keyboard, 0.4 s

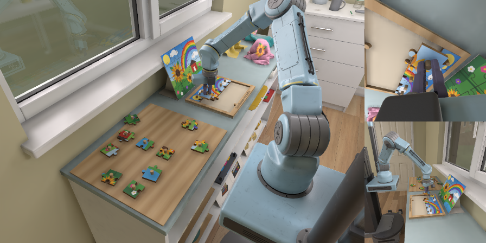R 121 634 991, 0 100 0, -99 0 -15, 11. Base. Camera 1504, 0 63 77, 100 0 0

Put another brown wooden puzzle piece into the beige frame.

> d1 f19 w2 q1 x4
